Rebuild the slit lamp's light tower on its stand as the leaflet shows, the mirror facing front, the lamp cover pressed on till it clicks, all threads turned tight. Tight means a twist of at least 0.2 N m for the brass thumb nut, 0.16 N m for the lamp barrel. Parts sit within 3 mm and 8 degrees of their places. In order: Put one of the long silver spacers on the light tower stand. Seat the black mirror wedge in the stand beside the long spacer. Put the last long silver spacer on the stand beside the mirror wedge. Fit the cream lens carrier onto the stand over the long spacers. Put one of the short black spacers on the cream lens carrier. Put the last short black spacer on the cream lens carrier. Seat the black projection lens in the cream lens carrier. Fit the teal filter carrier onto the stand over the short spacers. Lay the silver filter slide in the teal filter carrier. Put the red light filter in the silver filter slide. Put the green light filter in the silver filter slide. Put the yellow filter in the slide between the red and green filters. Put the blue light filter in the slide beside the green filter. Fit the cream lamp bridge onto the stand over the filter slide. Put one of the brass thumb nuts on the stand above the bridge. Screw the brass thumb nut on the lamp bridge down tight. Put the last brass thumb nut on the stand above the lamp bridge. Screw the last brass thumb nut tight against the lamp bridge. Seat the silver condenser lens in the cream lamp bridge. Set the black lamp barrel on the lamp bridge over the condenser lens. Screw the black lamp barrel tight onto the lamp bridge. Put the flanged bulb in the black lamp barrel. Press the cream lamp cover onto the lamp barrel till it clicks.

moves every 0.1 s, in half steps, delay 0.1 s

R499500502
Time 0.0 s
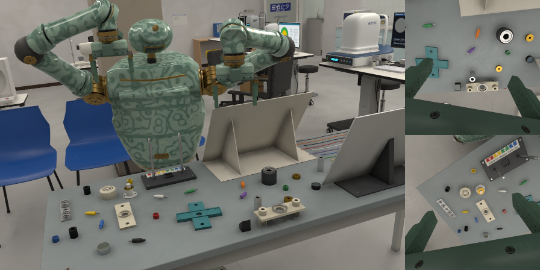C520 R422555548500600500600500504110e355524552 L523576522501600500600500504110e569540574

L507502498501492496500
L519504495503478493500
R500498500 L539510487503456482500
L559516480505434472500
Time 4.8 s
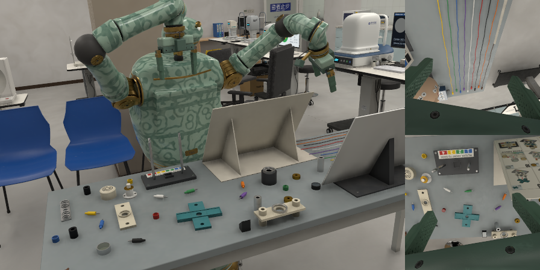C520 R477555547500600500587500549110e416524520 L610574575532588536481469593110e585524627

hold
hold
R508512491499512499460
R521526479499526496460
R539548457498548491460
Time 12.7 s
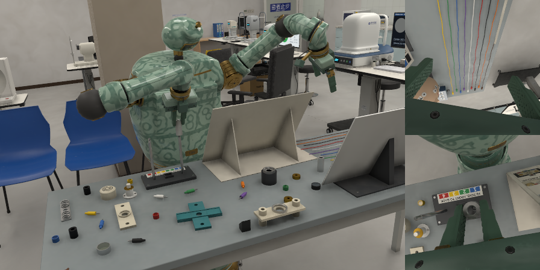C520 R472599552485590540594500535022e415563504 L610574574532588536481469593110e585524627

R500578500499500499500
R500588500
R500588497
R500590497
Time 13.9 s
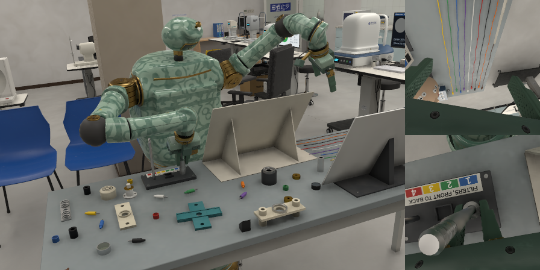C520 R472636552485590540594500535022e414583505 L610574575532588536481469593110e585524627

hold
R501506499499500499516
hold
hold
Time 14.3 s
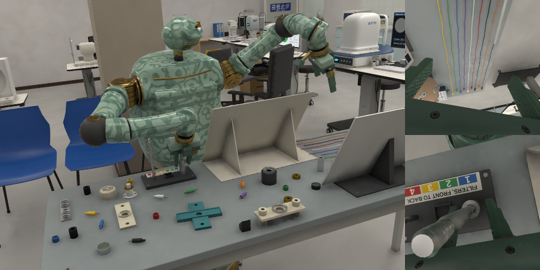C520 R472637552485591540594500535038e414583505 L610574574532588536481469593110e585524627

hold
R499488499
R502472493
R503442489499502501500
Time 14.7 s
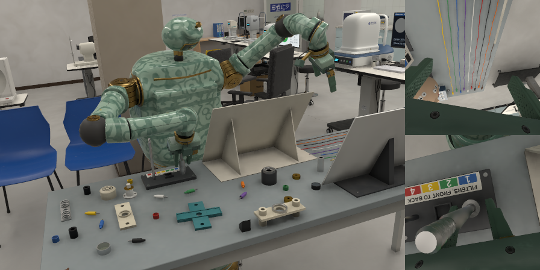C520 R472636552485591540594500535038e413583505 L610574574532588536481469593110e585524627

R505410488497506503500
R508388488496510504506
R509378484494516505500
R512376481493520507500
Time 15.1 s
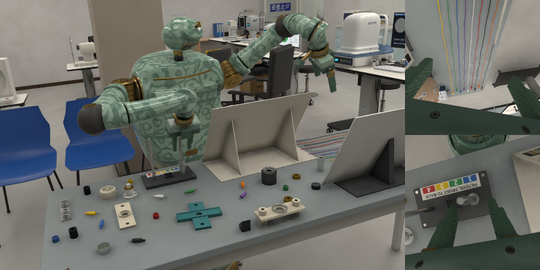C520 R474617549486591538595502530044e414574504 L610574574532588536481469593110e585524627

R514378480491522508500
R517398471488530511500
R525430459484542512500
R535472443477560513500
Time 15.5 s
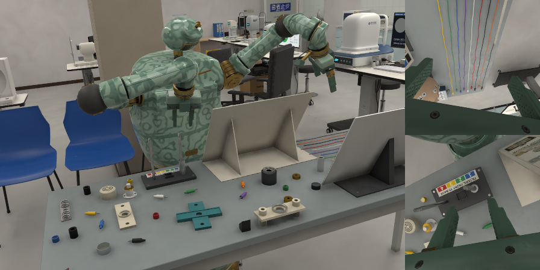C520 R477595543487593533599509511044e416559505 L610574575532588536481469593110e585524627

R544508426471576515500
R550534415469586514500
R552546411468590509500
R552552411468592507500e526524496
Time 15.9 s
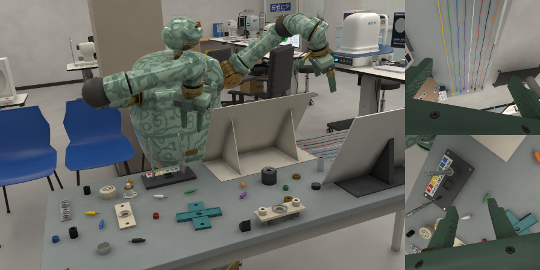C520 R486597527492598520588516455044e420554506 L610574574532588536481469593110e585524627

R552554411469592501500e527534495
R551554412470592497500e529534496
R552554411471592494500e531540496
R552552411472592490500
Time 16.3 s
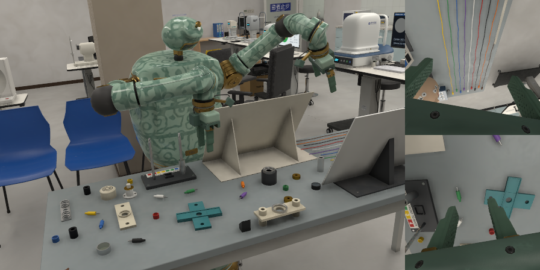C520 R497608509498600503541503409044e426560505 L610574574532588536481469593110e585524627

R552552411475594484500
R552550411477594480500
R553552412477592477500
R553552412479590473500
